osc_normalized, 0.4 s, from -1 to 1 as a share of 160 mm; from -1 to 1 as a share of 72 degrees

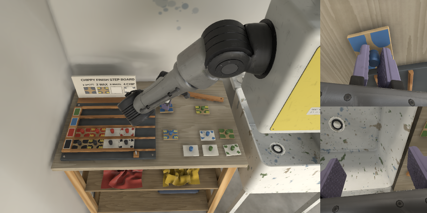R 221 -186 1028, -2 13 -99, -24 96 13, 94. L 406 340 858, 0 0 -100, -92 39 0, 16. Base. Camera -408 394 1743, 67 -2 -74, -2 -100 0

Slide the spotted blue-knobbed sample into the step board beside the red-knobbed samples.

[0.000, 0.000, 0.000, 0.000, 0.000, 0.000, -1.00, -0.121, 0.127, 0.180, -0.004, -0.001, -0.007, 1.00, 0.000, 0.000, 0.000]
